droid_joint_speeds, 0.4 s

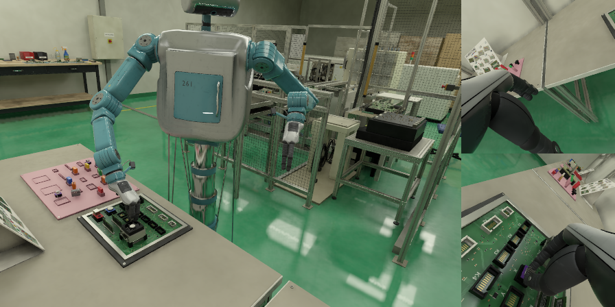R joints 40 25 -67 64 73 -33 -36, 474 -110 30, 2 3 -100, 54 84 3, 1, tips 16 34 124, 17 55 125, 6 45 63. L joints -44 37 33 144 41 -67 14, 257 376 230, 0 0 -100, -100 0 0, 96, tips 15 12 123, 21 -106 124, 4 -106 125. Torso joints 505. Base. Camera 1206 347 622, -91 -16 -38, -20 98 6

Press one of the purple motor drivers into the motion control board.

[0.00, -0.01, 0.00, -0.03, 0.02, 0.01, -0.03, 0.92, -0.003, -0.043, 0.010, -0.004, 0.043, 0.013, 0.000, 0.000, 0.000, 0.00, 0.00, 0.00, 0.00, 0.00, 0.00, 0.00, 0.00, 0.000, 0.000, 0.000, 0.000, 0.000, 0.000, 0.000, 0.000, 0.000, 0.000, 0.000, 0.000, 0.000]
